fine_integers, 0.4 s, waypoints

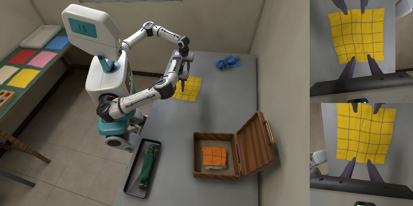R 439 88 75, 0 0 -100, 91 -42 0, 46. L 498 248 87, 0 0 -100, -94 35 0, 46. Base. Camera 380 -800 1052, -9 63 -77, 99 -3 -15
43865,8806,7524,26451,16941,-41,4553,49830,24809,8661,17946,-25741,4,4637,0,0,0

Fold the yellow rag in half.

43883,9265,1657,26645,16558,57,4553,51068,25819,1661,17730,-25952,41,4637,-1,-2,1
